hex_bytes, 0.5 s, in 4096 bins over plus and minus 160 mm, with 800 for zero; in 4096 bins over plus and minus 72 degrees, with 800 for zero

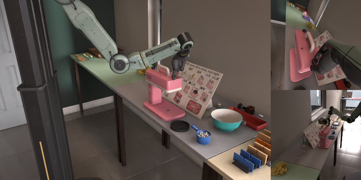R 210 478 1345, -14 99 3, 19 0 98, 17, tips 20 31 149, 20 82 151, 8 52 89, -13 48 79. Base. Camera 1549, -1 39 92, 100 3 0

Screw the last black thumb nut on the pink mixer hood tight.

8157FE80880E72672CD96800800800800800800800800800800800800800800800
